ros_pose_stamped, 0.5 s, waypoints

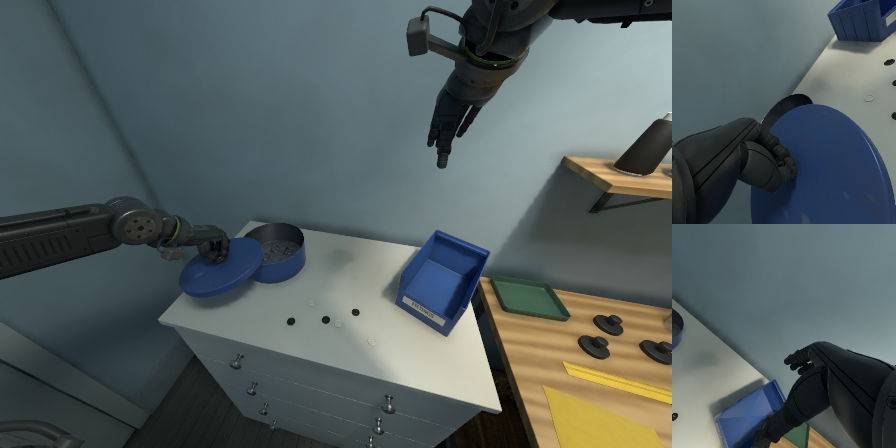R 514 -37 429, 0 0 -100, 100 0 0, 81, tips 13 -10 103, 18 89 104, 3 90 105, -11 90 102, -24 88 86. L 457 400 144, 4 -1 -100, -94 34 -4, 2, tips 13 -32 103, 17 -41 104, 1 -52 107, -11 -41 102, -23 -42 92. Camera 139 39 542, 78 18 -59, 23 -97 1
right_pose: {position: {x: 0.5144, y: -0.0366, z: 0.4292}, orientation: {x: -0.707, y: -0.707, z: 0.001, w: 0.002}}
right_gripper: {position: 0.0806}
right_thumb: {thumb_x: 0.0125, thumb_y: -0.0103, thumb_z: 0.1033}
right_index: {index_x: 0.0178, index_y: 0.0890, index_z: 0.1043}
right_middle: {middle_x: 0.0033, middle_y: 0.0896, middle_z: 0.1053}
right_ring: {ring_x: -0.0106, ring_y: 0.0899, ring_z: 0.1022}
right_little: {little_x: -0.0237, little_y: 0.0878, little_z: 0.0858}
left_pose: {position: {x: 0.4571, y: 0.4003, z: 0.1436}, orientation: {x: -0.572, y: 0.820, z: -0.017, w: 0.014}}
left_gripper: {position: 0.0017}
left_thumb: {thumb_x: 0.0131, thumb_y: -0.0321, thumb_z: 0.1033}
left_index: {index_x: 0.0168, index_y: -0.0410, index_z: 0.1035}
left_middle: {middle_x: 0.0010, middle_y: -0.0518, middle_z: 0.1066}
left_ring: {ring_x: -0.0107, ring_y: -0.0405, ring_z: 0.1020}
left_little: {little_x: -0.0234, little_y: -0.0424, little_z: 0.0918}

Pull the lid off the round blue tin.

right_pose: {position: {x: 0.5123, y: -0.0363, z: 0.4300}, orientation: {x: -0.707, y: -0.707, z: 0.000, w: 0.001}}
left_pose: {position: {x: 0.4011, y: 0.4239, z: 0.0806}, orientation: {x: -0.529, y: 0.849, z: -0.016, w: 0.012}}
left_gripper: {position: 0.0000}
left_thumb: {thumb_x: 0.0138, thumb_y: -0.0524, thumb_z: 0.0941}
left_index: {index_x: 0.0167, index_y: -0.0359, index_z: 0.1015}
left_middle: {middle_x: 0.0038, middle_y: -0.0365, middle_z: 0.0997}
left_ring: {ring_x: -0.0105, ring_y: -0.0402, ring_z: 0.1021}
left_little: {little_x: -0.0233, little_y: -0.0432, little_z: 0.0918}
